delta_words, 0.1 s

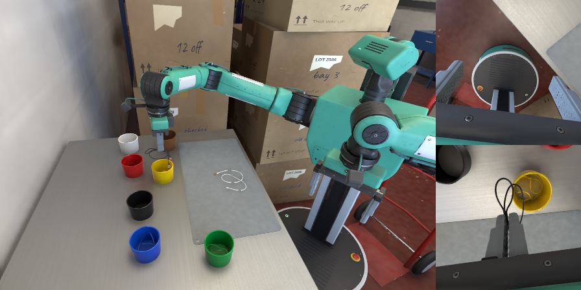R -170 465 668, -3 100 -2, -28 1 96, 3. L 297 418 398, 0 100 0, -75 0 66, 110. Camera 641, 2 56 83, 100 -4 0

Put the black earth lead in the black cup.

R left 28 down 1 near 50 ccw 1 tipleft 1 open 2 L right 1 tipaway 0
